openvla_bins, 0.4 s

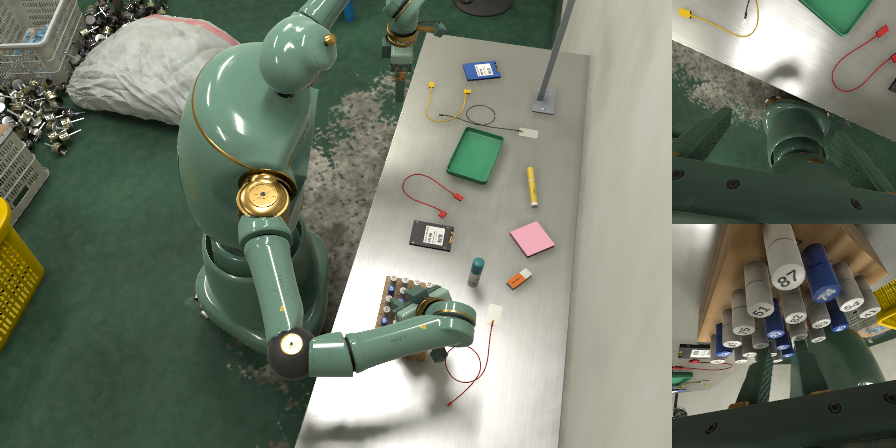R 141 160 1241, -33 -10 94, -86 44 -26, 27. L 155 -349 1411, 5 56 83, -8 83 -56, 110. Base. Camera 1206, -5 -56 -83

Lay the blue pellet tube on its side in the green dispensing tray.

128 130 130 128 128 128 62 128 128 128 128 128 128 255 128 128 128
